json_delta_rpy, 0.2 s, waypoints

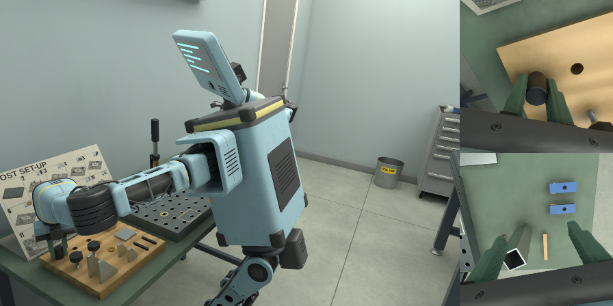R 344 -437 210, 14 1 -99, 13 -99 1, 82. L 434 483 19, 0 0 -100, -53 -85 0, 24. Base. Camera -402 1018 719, 40 -85 -35, -89 -45 6

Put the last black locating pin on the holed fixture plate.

{"right": {"position": {"x": -0.2, "y": 0.0, "z": 0.0}}, "left": {"position": {"x": 0.0, "y": 0.0, "z": 5.0}, "grip": 0.00}, "base": {"forward": -0.1, "left": -0.2, "turn_left": 0.0}}
